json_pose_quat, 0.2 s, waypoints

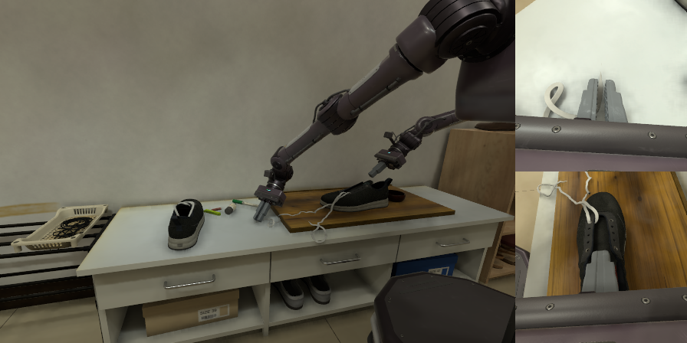R 487 3 556, 0 77 -64, 100 0 0, 0. L 472 486 417, -41 58 -70, 81 58 0, 8. Base. Camera -331 704 808, 94 -25 -25, -25 -97 2
{"right": {"position": [0.487, 0.003, 0.556], "rotation": [0.300, -0.641, -0.640, -0.300], "gripper": 0.000}, "left": {"position": [0.472, 0.486, 0.417], "rotation": [0.342, -0.423, -0.821, -0.176], "gripper": 0.008}, "base": [0.000, 0.000, 0.000]}

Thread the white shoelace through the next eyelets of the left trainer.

{"right": {"rotation": [0.299, -0.641, -0.640, -0.299]}, "left": {"position": [0.472, 0.486, 0.414], "rotation": [0.339, -0.423, -0.822, -0.176], "gripper": 0.005}}
